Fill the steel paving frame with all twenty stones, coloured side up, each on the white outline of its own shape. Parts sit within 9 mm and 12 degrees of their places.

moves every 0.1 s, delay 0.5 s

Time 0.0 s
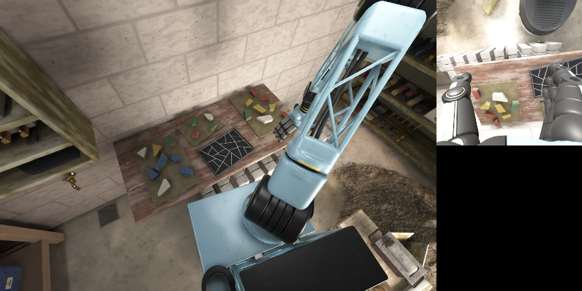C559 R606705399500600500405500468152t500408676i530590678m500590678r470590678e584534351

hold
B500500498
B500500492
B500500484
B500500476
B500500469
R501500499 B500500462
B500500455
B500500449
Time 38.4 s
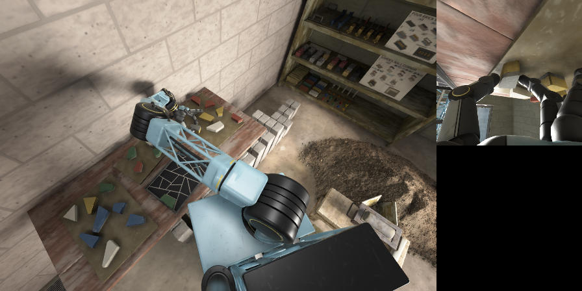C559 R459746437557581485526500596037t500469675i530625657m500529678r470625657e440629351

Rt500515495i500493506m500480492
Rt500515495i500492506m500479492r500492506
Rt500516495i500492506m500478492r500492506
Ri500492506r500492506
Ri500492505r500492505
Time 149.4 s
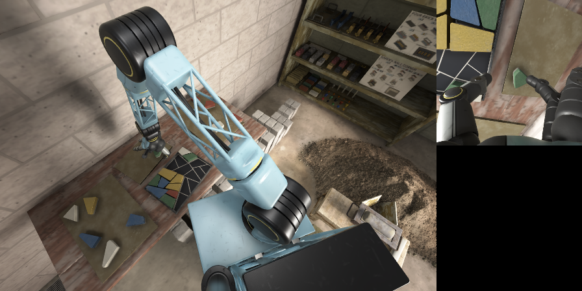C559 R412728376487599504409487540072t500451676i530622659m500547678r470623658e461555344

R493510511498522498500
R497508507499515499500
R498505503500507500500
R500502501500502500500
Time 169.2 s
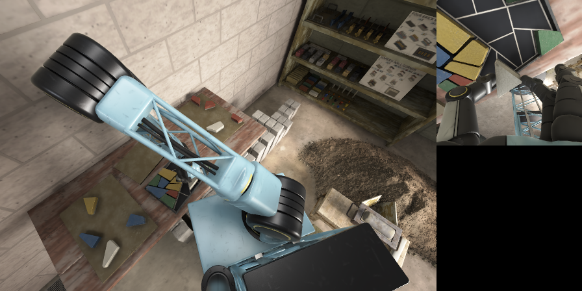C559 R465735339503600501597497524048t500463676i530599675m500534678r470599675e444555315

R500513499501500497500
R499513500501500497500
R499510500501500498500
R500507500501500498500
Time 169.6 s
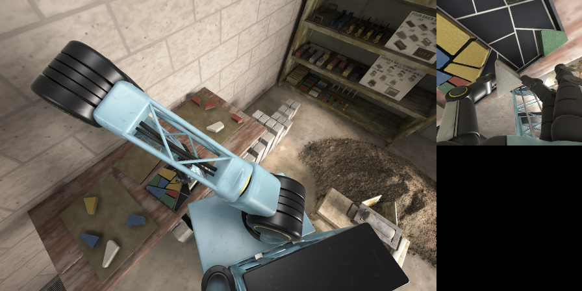C559 R464738339502600501597498524048t500463676i530599675m500534678r470599675e441558315

R500504500
R500502500
hold
hold
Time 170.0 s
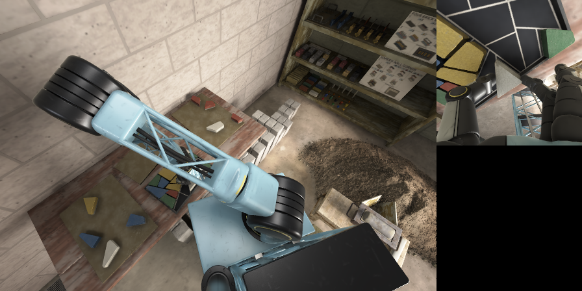C559 R464744339505600501597495523048t500463676i530599675m500534678r470599675e437565314

hold
R500500500t500508498m500487497
Rt500501500m500499500
Rt500499500m500501500
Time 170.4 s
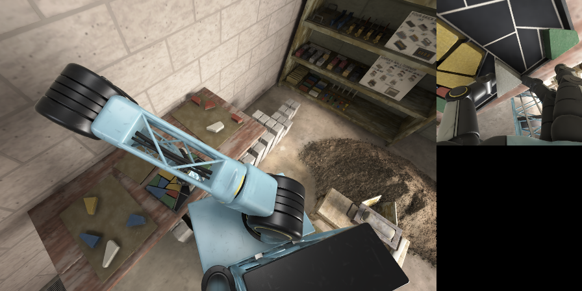C559 R464746339507600502597493523048t500463676i530599675m500534678r470599675e436567313

hold
Rt500499500
Rt500499500m500500499
Rt500496500m500503500
Rt500495500
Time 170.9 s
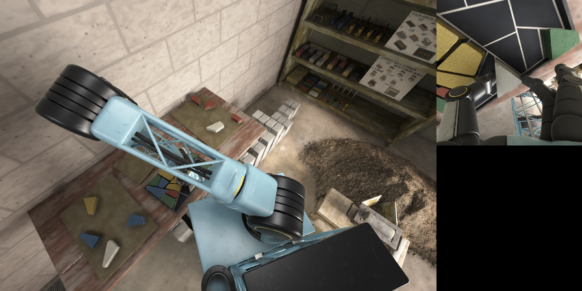C559 R464747339507600502597493523050t500462676i530599675m500536678r470599675e435567313

Rt500497500
Rt500499500i500512492m500502500r500512492
Ri500515491m500501500r500515491
Ri500516490r500516489
Ri500513490r500514489
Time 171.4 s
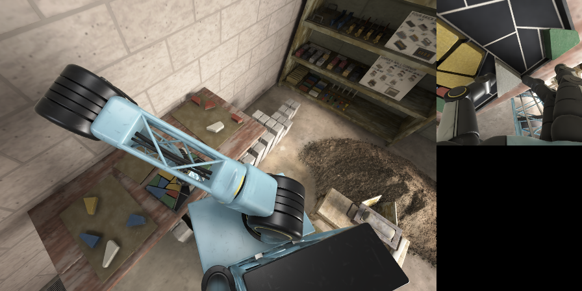C559 R464746339507600502597493523055t500459676i530599675m500538678r470599675e435567313

Ri500507494r500511491
Ri500508493
R500494500t500497500i500507494m500504500
R500485500t500493500i500505496m500507500
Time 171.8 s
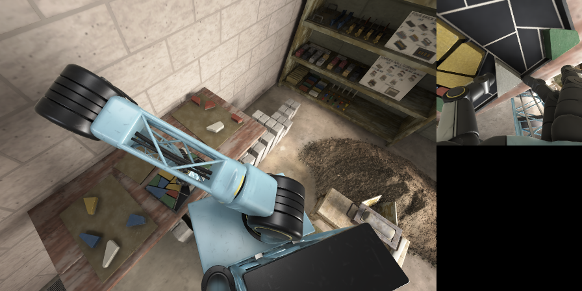C559 R464746339507600502597493523059t500457676i530612667m500540678r470611668e435567313

R501480502t500490500i500504496m500510500r500501499
R502481505499502499500t500491500i500502498m500509500e525475520
R501483508499503499500e526477522
R500484509500502500500
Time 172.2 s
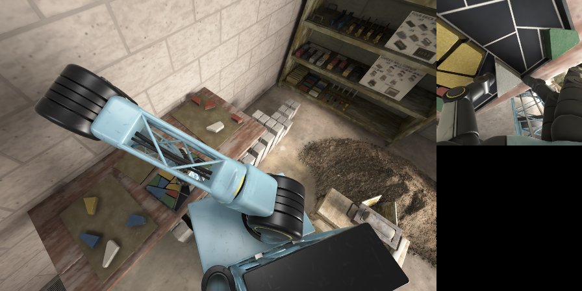C559 R464746339507600502597493523059t500457676i530620661m500540678r470624658e435567313

R501483508500502501500e523480516
R502485516500505501500e513487504
R503488527500507500500
R504490534500508500500
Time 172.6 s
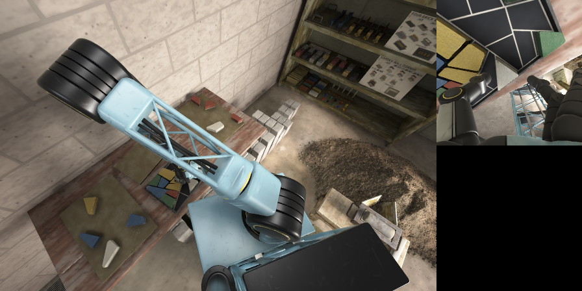C559 R464738340508600502597492522078t500448676i530624657m500550678r470625657e443558317

R505492543500510500500
R508497554500513500500
R508500560500514500500
R507501561501513501500
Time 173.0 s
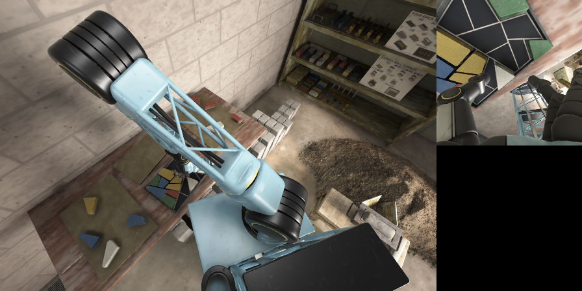C559 R464732345507600502598493518081t500447676i530624657m500551678r470625657e451550323

R507500561501513501500e495522522
R508500561501514501500e495525522
R507500561501514501500
R507500561501514501500
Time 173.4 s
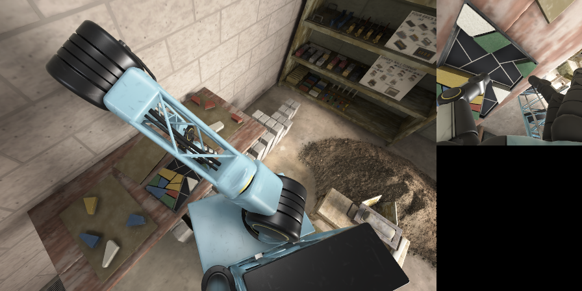C559 R467729367507600499600493499082t500447676i530624657m500552678r470625657e448553321

R508500561501513501500
R507501561501513501500
R507500561501514500500e505530529
R508500560501514501500e506531529
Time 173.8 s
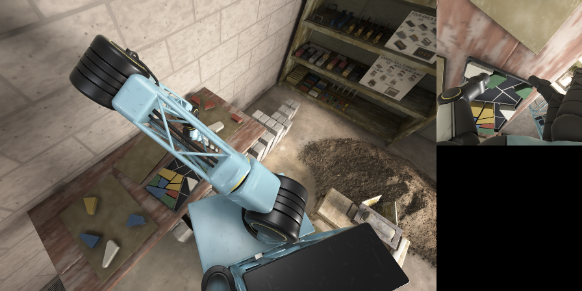C559 R470729393506600498598494479082t500447676i530624657m500552678r470625657e446563331

R508500560501513501500
R507501561501513501500
R507501561502514501500
R507501561502514501500
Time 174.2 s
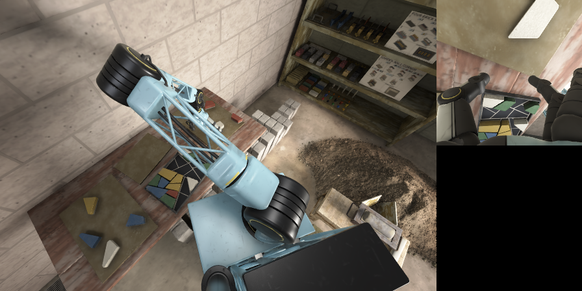C559 R473729420505600497591494459082t500447676i530624657m500552678r470625657e447575343

R507501560501514501500e524535534
R508502561501513502500e528537534
R507505558502513502500
R506507554502513501500
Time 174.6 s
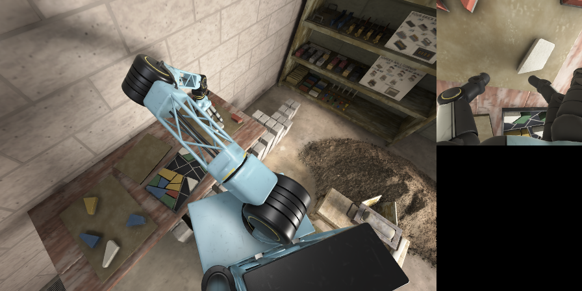C559 R476729446504600496581494441082t500447676i530624657m500552678r470625657e451589357

R505510545502511501500
R504511535502509502500
R502509523502506502500
R501506512501503501500
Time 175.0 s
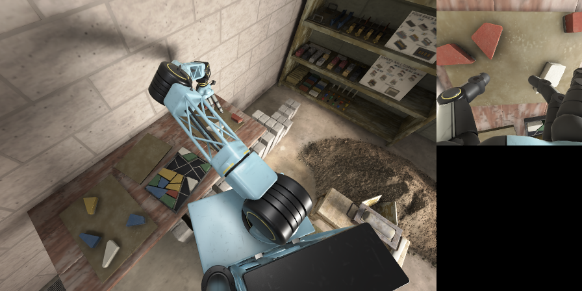C559 R479729469503600496569495427082t500447676i530624657m500552678r470625657e461605372

R499504504
hold
hold
R500499500
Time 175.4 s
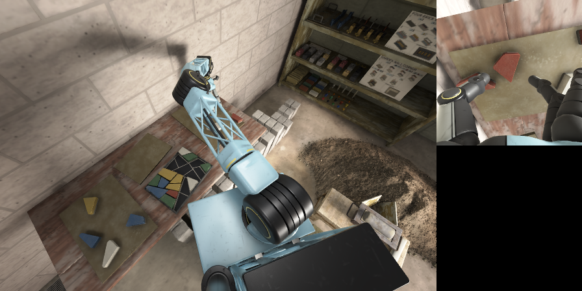C559 R481733488503600496555495417082t500447676i530624657m500552678r470625657e475620384

hold
hold
hold
R500505500501501500500t500504500m500497500
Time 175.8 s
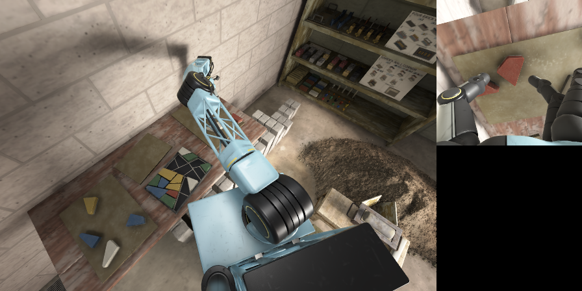C559 R481735492502600496553496415082t500447676i530624657m500552678r470625657e479624386

R500511500t500505500m500495500
R500517500500501500500t500505500
R500518500t500505500m500495500
R501516500t500505500m500495500
R500510500t500505500m500495500
R500506500t500505500m500495500
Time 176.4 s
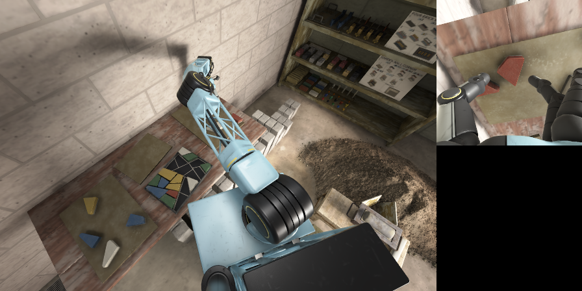C559 R481735492502600497552497415081t500447676i530624657m500551678r470625657e479624386

R500503500t500505500m500495500
R500501500t500505500m500495500
Rt500505500m500494500
Rt500505500m500494500
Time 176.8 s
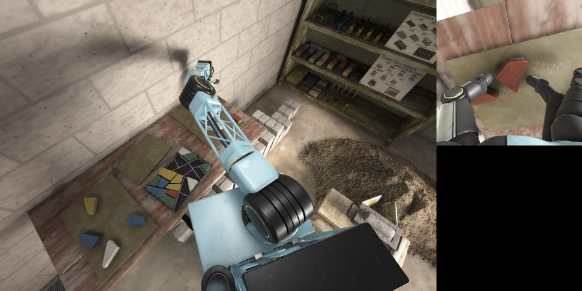C559 R481742492502600497552497414070t500452676i530624657m500546678r470625657e480629387

Rt500503500m500495499
Rt500508498i500495504m500486496r500495505
Rt500514497i500493506m500478494r500493506
Rt500516496i500492506m500476493r500493506
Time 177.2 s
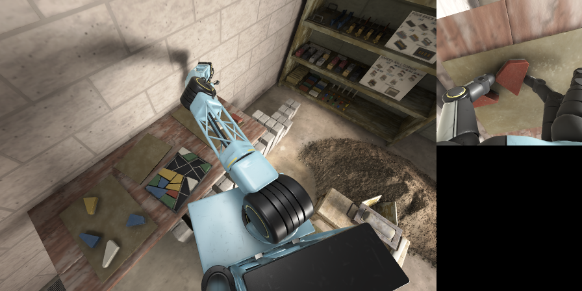C559 R481744492502600497552497414058t500458676i530624657m500539678r470625657e481630387

Rt500517496i500492506m500475493r500492506
R500498500i500492506r500492506
R501492500i500492505r500492506
R500483500i500492505r500492505e494491497
R499473498500499500500i500492505r500492505
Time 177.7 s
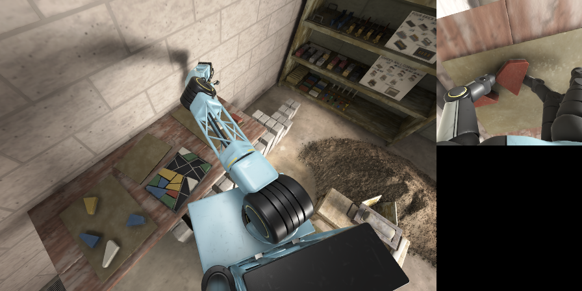C559 R481744492502600497552497414053t500461676i530621660m500537678r470621660e481630387

R498468495500495500500i500492505r500493504
R495472487500486500500i500492505r500493504
R492482478499477499500
R486491467499470499500i500496502r500496502
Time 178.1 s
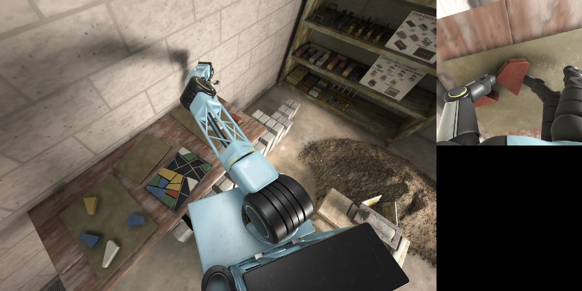C559 R481743492502600497552497414052t500461676i530611668m500537678r470612667e481630387

R483497460499465499500e468469473
R482498456500463499500r500497501e469469473
R482499455500463499500e474467473
R483499455499463499500i500499500r500497501e479468474
